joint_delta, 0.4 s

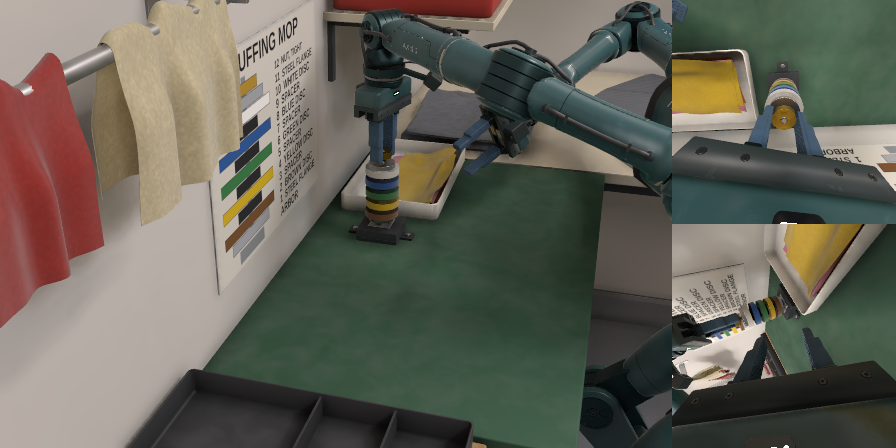R joints 104 69 -115 133 -135 21 -44, 448 -122 113, 59 66 -46, -31 -35 -89, 50. L joints 110 -3 -110 44 118 -91 28, 572 4 158, 0 1 -100, 27 96 1, 30. Torso joints 276. Base. Camera 229 1330 700, 28 -85 -44, -95 -30 -1

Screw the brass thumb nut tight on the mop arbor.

L482506546500456483124471 B500500500
